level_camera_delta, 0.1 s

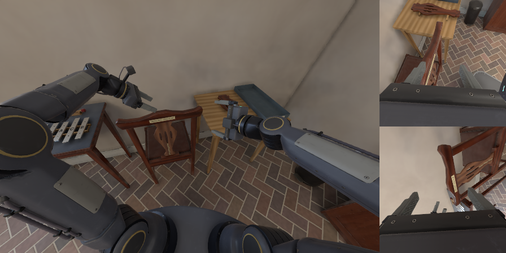R 109 345 379, -51 43 74, -6 85 -53, 110. L -177 352 478, 62 71 32, 40 6 -91, 75. Base. Camera 694, 0 72 69, 100 0 0

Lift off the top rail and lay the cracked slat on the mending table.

R472533533516495475500 L512532546491509516500 B500500500
